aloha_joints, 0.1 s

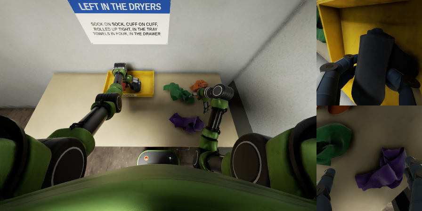R joints 16 -1 122 31 -94 136, 466 -275 973, 0 0 -100, -79 -61 0, 126, tips 0 -75 145, 12 74 147, -12 74 146. L joints 4 42 38 -2 -74 -92, 714 180 858, 9 -61 -79, 4 79 -61, 20, tips 0 20 146, 12 -18 147, -12 -17 147. Torso joints 688. Base. Head 0 63. Camera 98 0 1674, 45 0 -89, 0 -100 0
[0.066, 0.732, 0.662, -0.037, -1.292, -1.602, 0.16, 0.000, 0.020, 0.146, 0.012, -0.018, 0.147, -0.012, -0.017, 0.147, 0.286, -0.026, 2.136, 0.546, -1.638, 2.372, 1.00, 0.000, -0.075, 0.145, 0.012, 0.074, 0.147, -0.012, 0.074, 0.146, 0.688, 0.000, 0.000, 0.000, 0.000, 1.100]

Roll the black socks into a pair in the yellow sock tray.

[0.048, 0.715, 0.707, -0.084, -1.321, -1.570, 0.36, 0.000, 0.038, 0.147, 0.012, -0.036, 0.148, -0.012, -0.036, 0.148, 0.287, -0.026, 2.136, 0.546, -1.638, 2.372, 1.00, 0.000, -0.075, 0.146, 0.012, 0.074, 0.147, -0.012, 0.074, 0.146, 0.688, 0.000, 0.000, 0.000, 0.001, 1.099]
